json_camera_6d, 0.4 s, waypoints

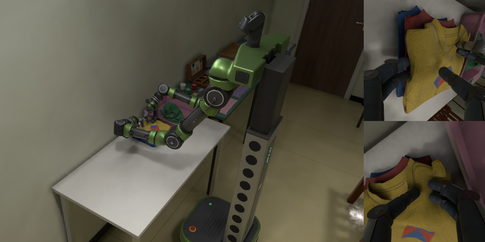R -216 -1 2250, -20 86 47, 77 -16 62, 12, tips 0 -15 145, 12 14 147, -12 14 147. L -263 57 2121, 26 36 90, 40 -88 24, 45, tips 0 32 146, 12 -30 147, -12 -30 147. Base. Camera 1328, 8 -83 -55
{"right": {"position": [-0.216, -0.001, 2.250], "rotation": [-0.611, -0.490, 0.622, 0.765, -0.164, 0.623], "gripper": 0.012, "thumb": [0.000, -0.015, 0.145], "index": [0.012, 0.014, 0.147], "middle": [-0.012, 0.014, 0.147]}, "left": {"position": [-0.263, 0.057, 2.121], "rotation": [-0.877, -0.299, 0.377, 0.403, -0.884, 0.236], "gripper": 0.045, "thumb": [0.000, 0.032, 0.146], "index": [0.012, -0.030, 0.147], "middle": [-0.012, -0.030, 0.147]}, "base": [0.000, 0.000, 0.000]}

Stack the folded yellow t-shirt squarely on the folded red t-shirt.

{"right": {"position": [-0.216, 0.000, 2.251], "rotation": [-0.611, -0.489, 0.623, 0.765, -0.162, 0.623], "gripper": 0.013, "thumb": [0.000, -0.015, 0.146], "index": [0.012, 0.015, 0.147], "middle": [-0.012, 0.015, 0.146]}, "left": {"position": [-0.254, 0.049, 2.133], "rotation": [-0.877, -0.300, 0.376, 0.402, -0.886, 0.230], "gripper": 0.044, "thumb": [0.000, 0.031, 0.146], "index": [0.012, -0.030, 0.147], "middle": [-0.012, -0.030, 0.147]}, "base": [0.000, 0.000, 0.000]}
